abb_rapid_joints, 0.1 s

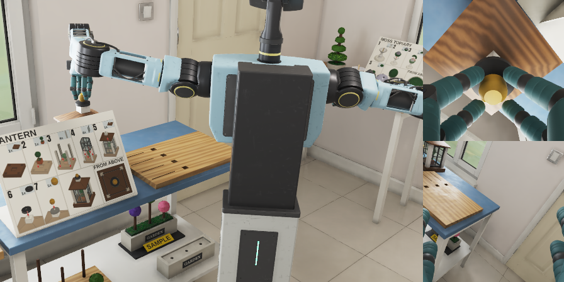R joints 27 79 -35 85 -14 70 147, 490 -313 317, 30 95 -12, 88 -22 43, 112, tips 19 -66 131, 19 66 131, -19 66 131, -19 -66 131. L joints 38 102 -40 81 -81 91 163, 346 624 280, -1 1 -100, -100 0 1, 16, tips 19 16 131, 19 -16 131, -19 -16 131, -19 16 131. Torso joints 711. Base. Camera -1341 139 879, 91 1 -41, 3 -100 5
T_ROB_R: MoveAbsJ [26.8,78.6,-35.4,84.7,-13.9,70.2,147.3], vmax, fine, tool0;
T_ROB_R: g_MoveTo 111.7;
T_ROB_R: Set_thumb [18.6,-65.8,131.2];
T_ROB_R: Set_index [18.6,65.7,131.2];
T_ROB_R: Set_middle [-18.6,65.7,131.2];
T_ROB_R: Set_ring [-18.6,-65.7,131.2];
T_ROB_L: MoveAbsJ [38.4,101.9,-39.8,80.8,-81.1,90.9,163.4], vmax, fine, tool0;
T_ROB_L: g_MoveTo 16.1;
T_ROB_L: Set_thumb [18.5,16.2,130.9];
T_ROB_L: Set_index [18.6,-16.1,130.8];
T_ROB_L: Set_middle [-18.6,-16.1,131.0];
T_ROB_L: Set_ring [-18.6,16.5,131.0];
Set_torso [710.6];
Set_base [0.0,0.0,0.0];

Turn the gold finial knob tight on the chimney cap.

T_ROB_L: MoveAbsJ [38.4,101.9,-39.8,80.7,-81.1,90.9,163.3], vmax, fine, tool0;
T_ROB_L: g_MoveTo 7.4;
T_ROB_L: Set_thumb [18.5,11.2,131.0];
T_ROB_L: Set_index [18.6,-12.1,130.9];
T_ROB_L: Set_middle [-18.6,-11.1,131.0];
T_ROB_L: Set_ring [-18.6,11.5,131.0];
Set_base [0.0,-0.1,0.0];
